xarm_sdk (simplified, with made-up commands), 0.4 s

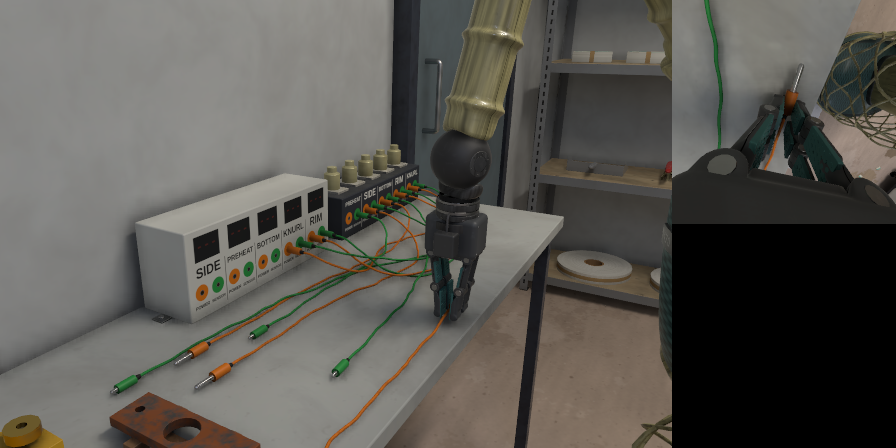R 478 -38 27, 0 -1 -100, -96 28 -1, 12. Camera 423 799 433, 26 -91 -32, -96 -28 -1
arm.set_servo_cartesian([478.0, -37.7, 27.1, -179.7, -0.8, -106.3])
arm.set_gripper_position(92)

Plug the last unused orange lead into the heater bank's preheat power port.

arm.set_servo_cartesian([488.6, -60.6, 87.7, -179.7, -1.1, -99.4])
arm.set_gripper_position(0)
